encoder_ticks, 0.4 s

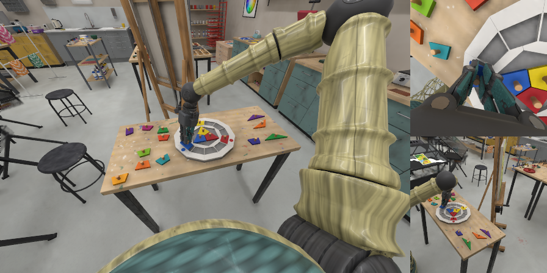R joints 135 35 38 117 -48 -51 32, 629 -120 869, -10 22 -97, 27 -93 -24, 13. Torso joints 495. Base. Head -21 43. Camera 128 -30 1349, 68 -26 -68, -36 -93 0
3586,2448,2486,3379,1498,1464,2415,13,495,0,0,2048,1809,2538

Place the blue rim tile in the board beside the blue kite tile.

3585,2447,2483,3380,1495,1467,2414,0,495,0,0,2048,1810,2538
